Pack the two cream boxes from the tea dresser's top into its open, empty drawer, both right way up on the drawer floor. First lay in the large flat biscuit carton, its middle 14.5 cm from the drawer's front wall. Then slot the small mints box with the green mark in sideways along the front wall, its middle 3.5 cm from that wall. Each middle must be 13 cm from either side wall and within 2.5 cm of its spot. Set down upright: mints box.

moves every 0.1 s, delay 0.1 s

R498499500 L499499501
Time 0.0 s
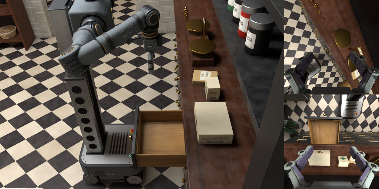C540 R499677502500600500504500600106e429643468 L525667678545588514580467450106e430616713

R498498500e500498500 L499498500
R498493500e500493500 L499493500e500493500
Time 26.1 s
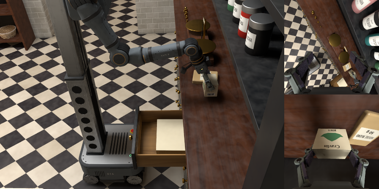C540 R567723526545589498505500600087e460681533 L526624678545588514580467450106e430573713

R442499472
R435500468
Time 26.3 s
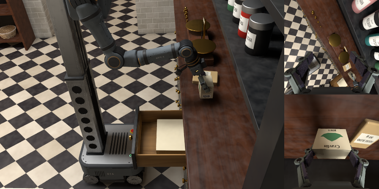C540 R561723524545589498505500600087e456682531 L526624678545588514580467450106e430573713

R433500467
R432500467
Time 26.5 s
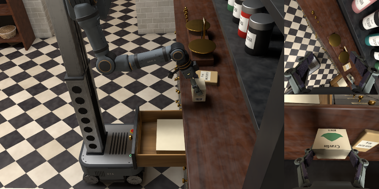C540 R548723517546589497505500600087e441684520 L525624678545588514580467450106e430573713

R432499468
R432500468
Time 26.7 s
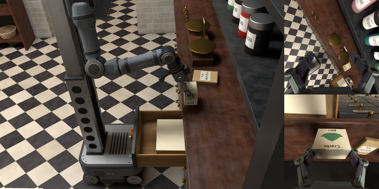C540 R538723511546589497505500600087e430680509 L525624678545588514580467450106e430573713

R433504469
R435510470
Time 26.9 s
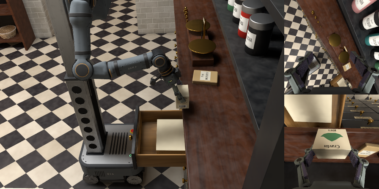C540 R527724506546589497505501600087e420672496 L525624678545588514580467450106e431573713

R437519472
R440527473
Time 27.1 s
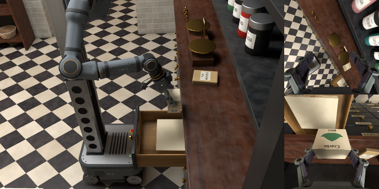C540 R520725502546589497505501600087e417665490 L525624678545588514580467450106e431573713

R442533474
R443537474
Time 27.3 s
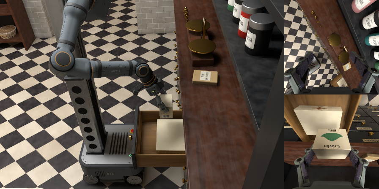C540 R510730498546589497505501600087e413651480 L525624678545588514580467450106e431573713

R447538475
R452538475
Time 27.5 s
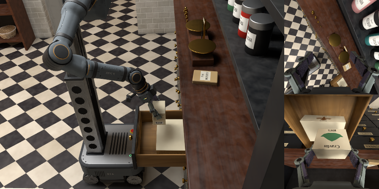C540 R502736493546589498505500600087e413640474 L525624678545588514580467450106e431573713

R463539478
R474540482
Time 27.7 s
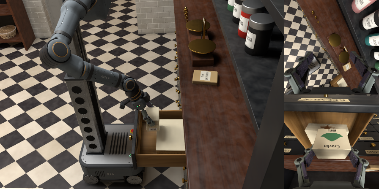C540 R493744488545589498504500600087e409638474 L526624678545588514580467450106e431573713

R486542488
R493543494
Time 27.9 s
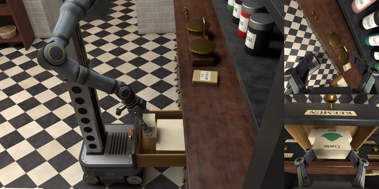C540 R491749486545589498504500600087e407642477 L525624678545588514580467450106e431573713

R497541499
R499537502
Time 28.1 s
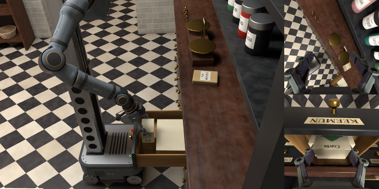C540 R490758485545589498505500600087e402655487 L525624678545588514580467450106e431573713

R499530502
R499522502
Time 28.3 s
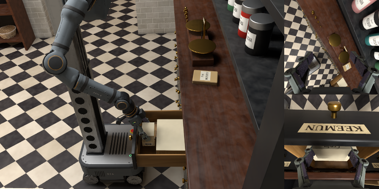C540 R490762485545589498504500600087e401659490 L525624678545588514580467450106e431573713

R499514501
R499508501500500500519
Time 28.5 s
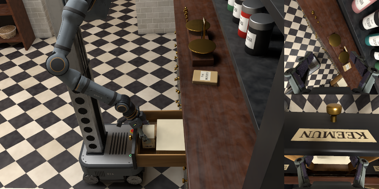C540 R490766485545589498504500600087e402663494 L525624678545588514580467450106e431573713

R499504500
hold
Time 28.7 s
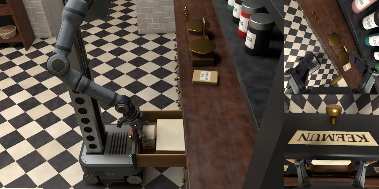C540 R490767485545589498504500600088e402664495 L525624678545588514580467450106e431573713

hold
hold
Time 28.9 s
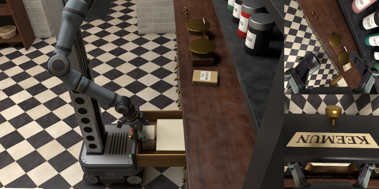C540 R490768485545589498505500600106e402665496 L525624678545588514580467450106e431573713

hold
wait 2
R499494500
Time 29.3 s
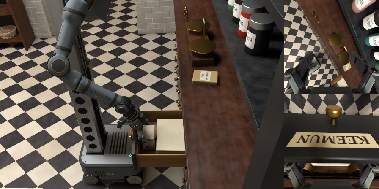C540 R490768485545589498505500600106e402665496 L525624678545588514580467450106e431573713

R499488500
R501477501
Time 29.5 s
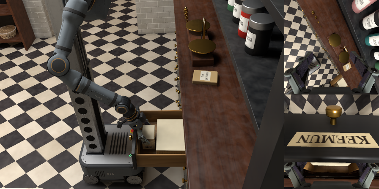C540 R490767485545589498504500600106e402665496 L525624678545588514580467450106e431573713

R503466504
R510456510
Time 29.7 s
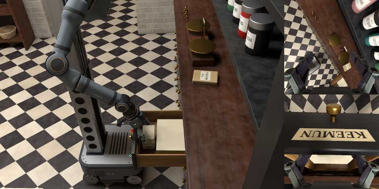C540 R490762485545589498505500600106e401660491 L525624678545588514580467450106e431573713

R516450516
R522446521
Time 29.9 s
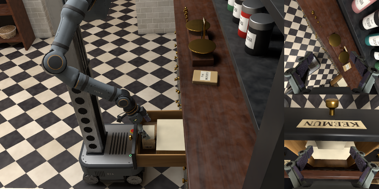C540 R492755487545589498505500600106e402654486 L525624678545588514580467450106e431573713

R524447523
R521455520
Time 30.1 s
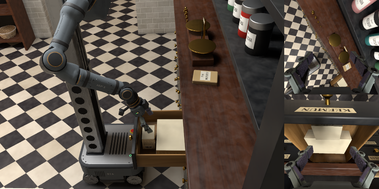C540 R496746491545589498505500600106e405648481 L525624678545588514580467450106e431573713

R516467516
R509480509
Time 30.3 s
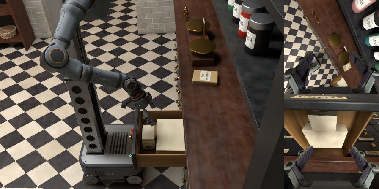C540 R499741493545589498505500600106e407645478 L525624678545588514580467450106e431573713

hold
hold
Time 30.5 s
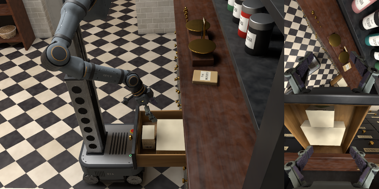C540 R500738495545589498505500600106e410642476 L526624678545588514580467450106e431573713

hold
hold
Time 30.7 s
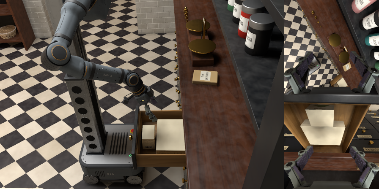C540 R500738495545589498505500600106e410642476 L525624678545588514580467450106e431573713

hold
hold
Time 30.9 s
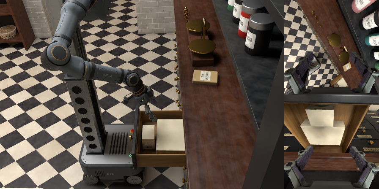C540 R500738495545589498505500600106e410641475 L525624678545588514580467450106e431573713

hold
hold
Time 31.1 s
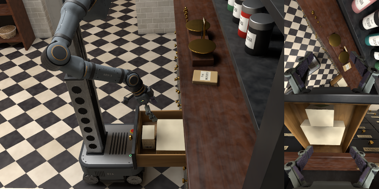C540 R500738495545589498505500600106e410641475 L525624678545588514580467450106e431573713

hold
hold
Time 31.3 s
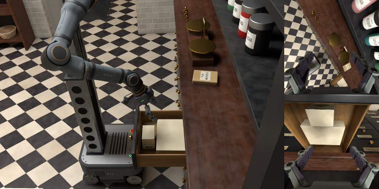C540 R500738495545589498505500600106e410641475 L525624678545588514580467450106e431573713

hold
hold
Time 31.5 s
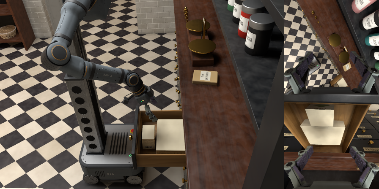C540 R500738495545589498505500600106e410641475 L525624678545588514580467450106e431573713

done
